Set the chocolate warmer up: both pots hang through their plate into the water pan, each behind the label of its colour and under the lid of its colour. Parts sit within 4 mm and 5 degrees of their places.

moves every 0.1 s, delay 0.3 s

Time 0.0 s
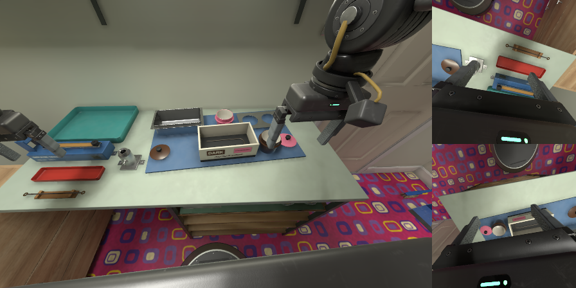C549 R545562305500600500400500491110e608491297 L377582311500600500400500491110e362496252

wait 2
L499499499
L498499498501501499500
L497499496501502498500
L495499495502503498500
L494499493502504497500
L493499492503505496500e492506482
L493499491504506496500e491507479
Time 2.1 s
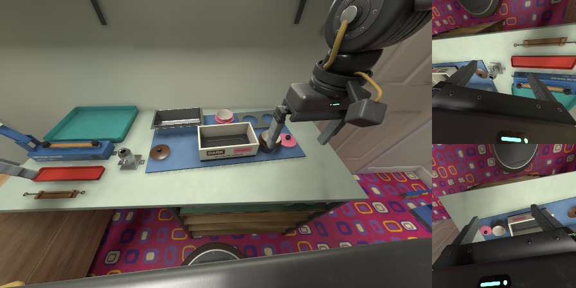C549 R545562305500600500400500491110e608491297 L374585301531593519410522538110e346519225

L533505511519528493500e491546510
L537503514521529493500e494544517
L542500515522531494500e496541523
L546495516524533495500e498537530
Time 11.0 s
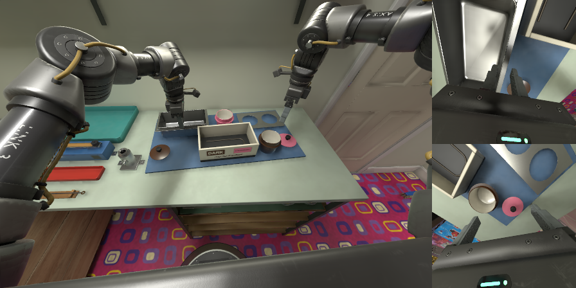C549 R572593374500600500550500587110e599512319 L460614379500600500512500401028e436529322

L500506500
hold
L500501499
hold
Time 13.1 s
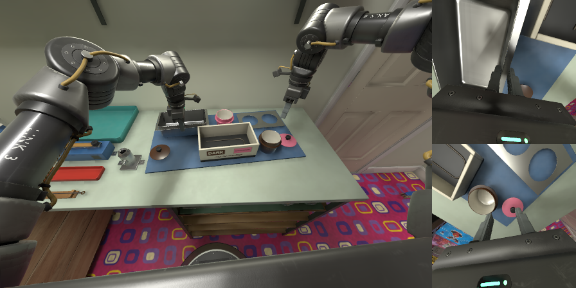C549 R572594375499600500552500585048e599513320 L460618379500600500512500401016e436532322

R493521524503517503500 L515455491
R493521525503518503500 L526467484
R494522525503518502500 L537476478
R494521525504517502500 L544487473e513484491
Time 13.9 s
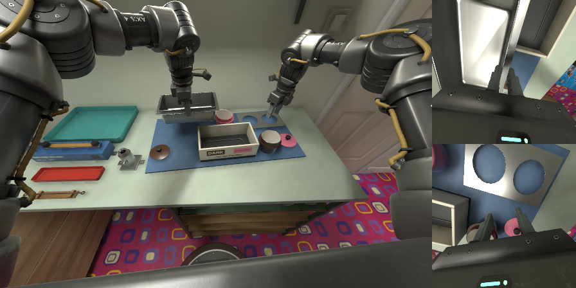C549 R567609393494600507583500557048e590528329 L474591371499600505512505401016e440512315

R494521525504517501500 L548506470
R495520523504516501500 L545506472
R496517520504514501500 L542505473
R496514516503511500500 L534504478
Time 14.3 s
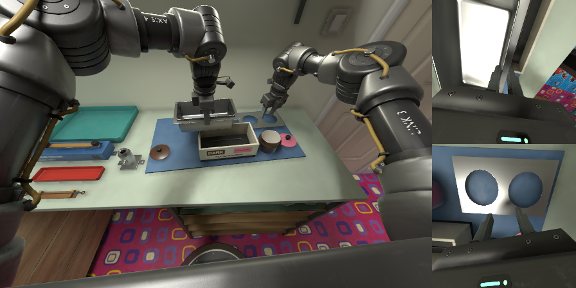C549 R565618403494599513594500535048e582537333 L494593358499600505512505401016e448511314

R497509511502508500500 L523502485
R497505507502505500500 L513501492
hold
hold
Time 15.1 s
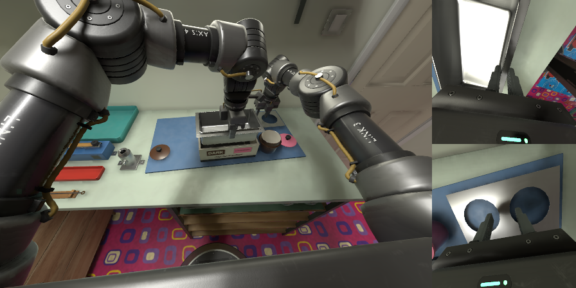C549 R562627413497598520599500512048e568549336 L514596346499600505512505401016e462513312

hold
hold
R500503500 L499501500502500500500
R499506500 L499504500
R499510500 L499510500
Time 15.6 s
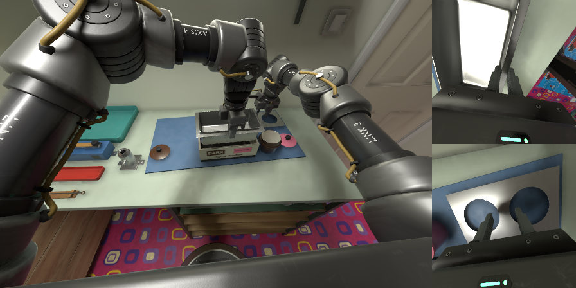C549 R562627413497598520599500512048e569549336 L514596346499600506512506401016e461513312

R499511500 L499516500
R500511500 L500524500
R499508500 L500528500
R500505500 L500527499
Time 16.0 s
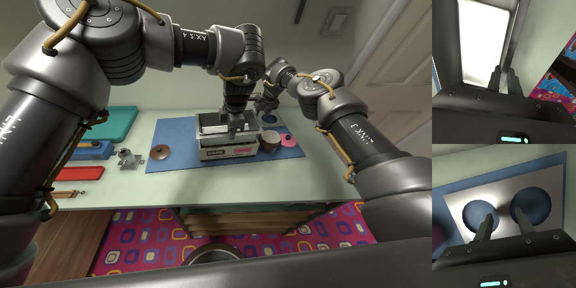C549 R562630413497598520599500512048e568551336 L514599346499600507512507401016e461514313

R500502500 L499522499
L500516500
L500511500
R500500499 L500506500500500500500
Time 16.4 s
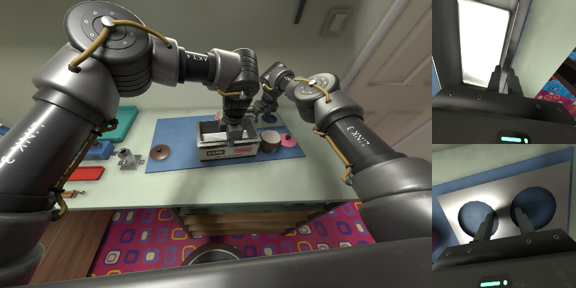C549 R562633413497598520599500512048e567553336 L513610346499600507512507401016e461521315

L500503499499500500500
hold
hold
L500499500501500500500
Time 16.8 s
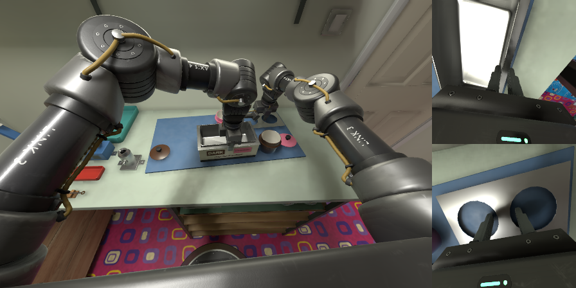C549 R562633413497598520599500512048e567553336 L514614346499600506512506401016e461525317

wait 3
R500499500500500500460 L500500500500500500512
R500499500500500500460
R499500500500500500460
R500500500500500500472
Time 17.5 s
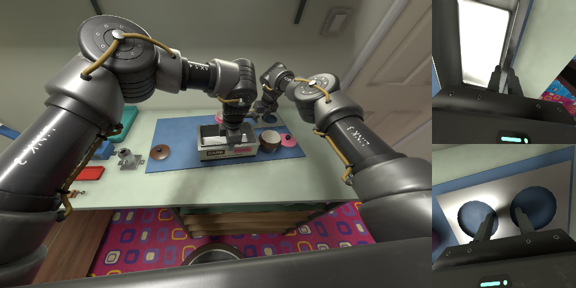C549 R562633413497598520599500512048e567553336 L514614346499600506512506401016e461525317

hold
R500496500 L499497500
R500490500 L499494500499500500500
R500478500 L499485499498500500500
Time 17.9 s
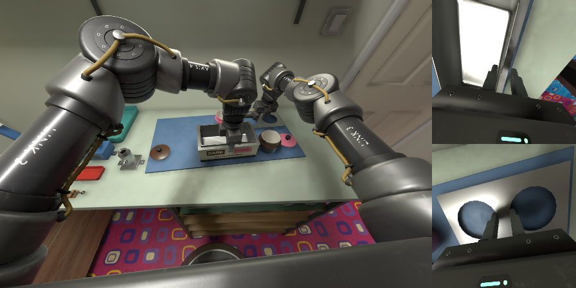C549 R562633413497598520599500512025e567554337 L514614346499600506512506401028e461525317

R499467499 L498476498497500499500
R497456496 L488470499497500499500
R493449492 L476469499497500500500
R485453485 L462474500497500500500
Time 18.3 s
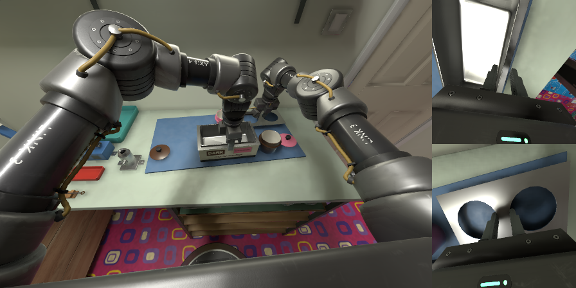C549 R562628413497598520599500512025e568551336 L513610346499600504512504401028e461523316

R476463476 L455482500e458481500
R469475468 L449489501e455480497
R462483463e520476491 L449493501
R460492459e512481493 L449494500
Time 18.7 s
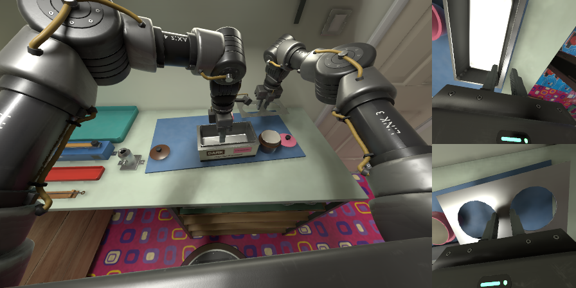C549 R558610409497598521599500512025e572537335 L502599346500600500512500401028e452515315

R457496457e505484495 L448494500
R457500456e498487497 L447495501
R457502457e492489498 L448495501
R458503457499499500500e486489499 L448495501
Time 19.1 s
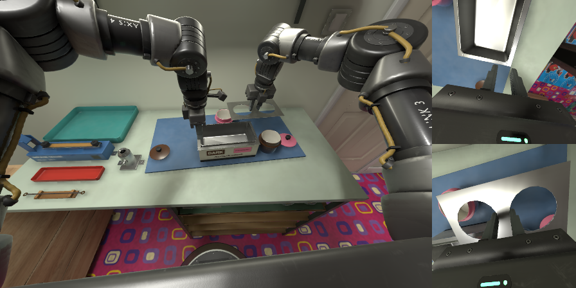C549 R543604394498598521599500512025e580527331 L482596346500600500512500401028e433509314

R458502458e481487498 L449494501
R459501459e478489499 L453495500
R462502462e478494500 L458495500
R472501472e482498501 L469496501
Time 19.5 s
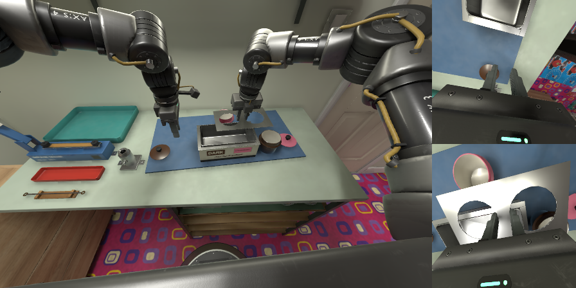C549 R527605377498598521599500512025e578523330 L461594347501600500512500401028e416507311

R482501481e487498500 L480498501
R491501490 L491499500
R497500496
hold
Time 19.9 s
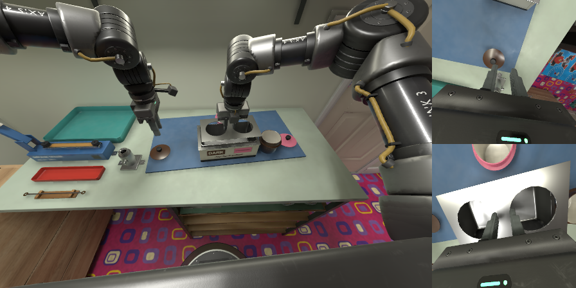C549 R514605365498598521599500512025e571519330 L446593347501600500512500401028e404506306

hold
hold
R500500500
R500502501
R500507500
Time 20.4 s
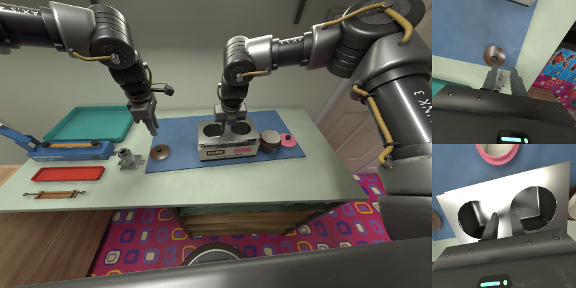C549 R512605363497598520599500512025e568519330 L444593347500600500512500401028e401506305

R500510500
R500510499
R500507500
R500504500
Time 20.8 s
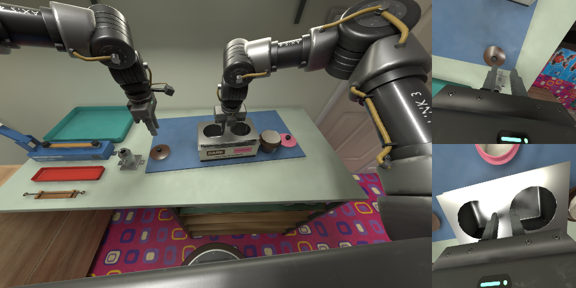C549 R512607363497598520599500512025e568520330 L444593347500600500512500401028e401506305

R500502500
hold
hold
R501500499500500500540
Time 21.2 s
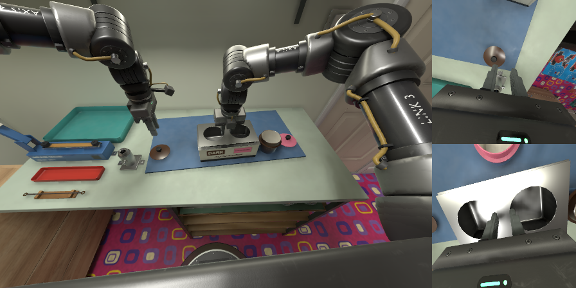C549 R511610363497598520599500512025e568522331 L444593347500600500512500401028e401506305

R501500499500500500540
R500500500500500500540
R500499500500500500540
R500499500500500500540
R500498500500500500539
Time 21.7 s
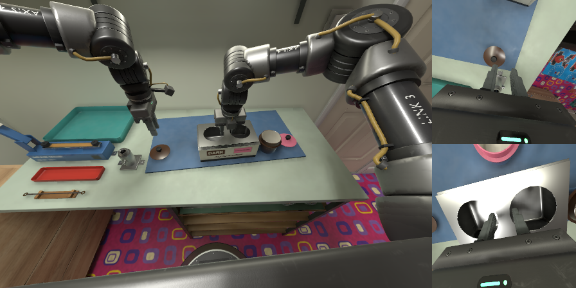C549 R512610363497598520599500512043e569522331 L444593347500600500512500401028e401506305

R500495500
R500490501
R500483507
R500480516
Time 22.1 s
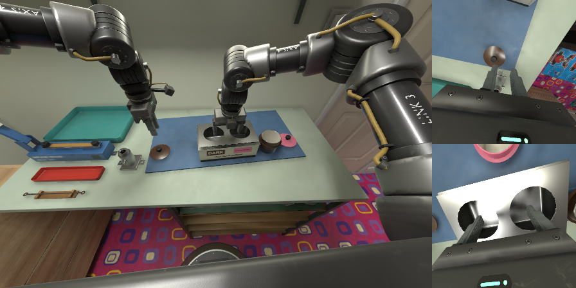C549 R512610363497598520599500512101e569522331 L444593347500600500512500401028e401506305

R499487531500501500500
R499497546
R499505556500502499500
R499508560
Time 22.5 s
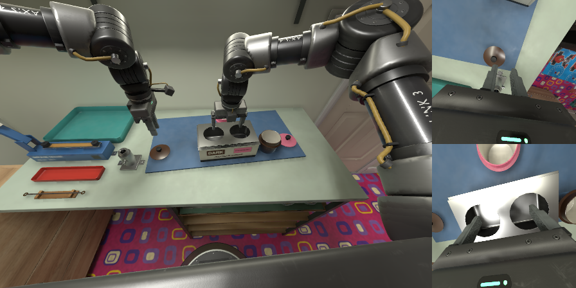C549 R512603367497598520599500512104e568519330 L444592347500600500512500401028e401506306

R499509557500502500500
R499510552e449524499
R499511536e460522498
R499511520e476518499
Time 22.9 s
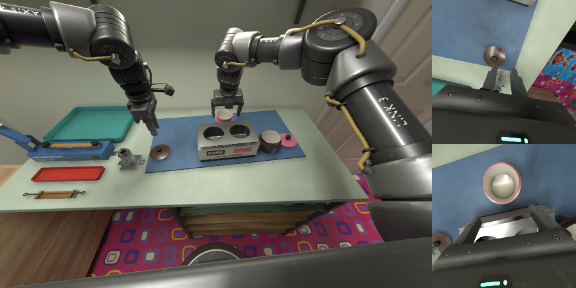C549 R511605389498598519600500510104e557524331 L444593347500600500512500401028e401506305

R500508508e491510500
Re498503500
R500500501501500500500
hold
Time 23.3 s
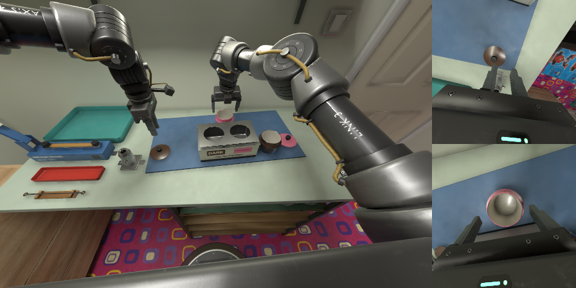C549 R511610402498598519600500509104e541533331 L444593347500600500512500401028e402506305

R500500500
R501502500
R501506500
R500511500
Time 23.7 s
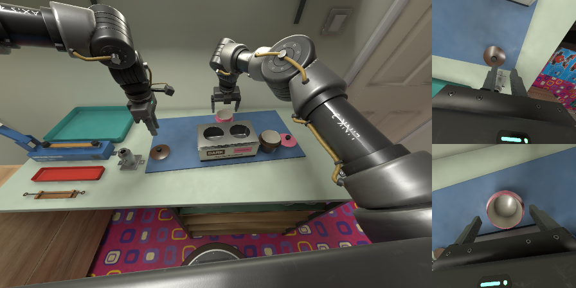C549 R511610402498598520600500509104e540534331 L444593347500600500512500401028e401506305

R500516500
R500516500
R500513500
R500509500
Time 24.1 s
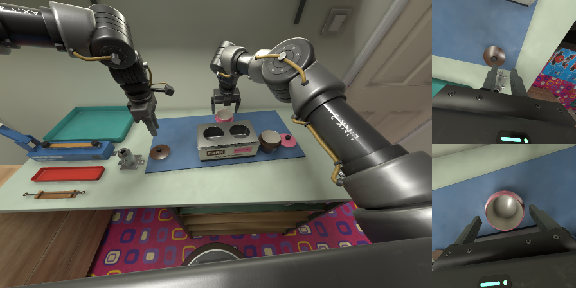C549 R511613402498598520600500509104e540535332 L444592347500600500512500401028e401506305

R500506499
R500503499
hold
R500500500
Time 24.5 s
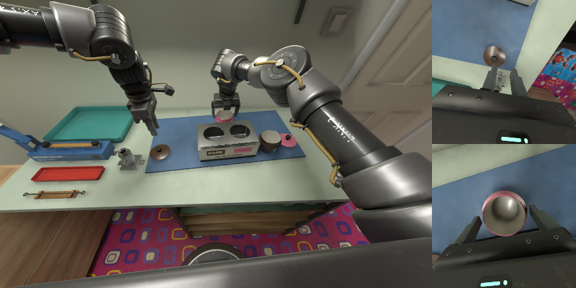C549 R511618402498598520600500509104e541538332 L444593347500600500512500401028e401506305

hold
hold
R500500500500500500471
hold
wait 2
